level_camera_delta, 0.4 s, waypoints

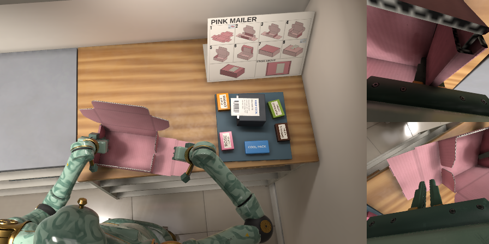R -10 1342 301, -41 89 18, -90 -43 9, 10. L -328 1433 393, 11 88 46, -99 5 14, 9. Base. Camera 2306, 1 95 31, 100 -1 0

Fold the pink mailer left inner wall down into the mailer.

R581531493492496540490 L497498500499500490491 B500500500
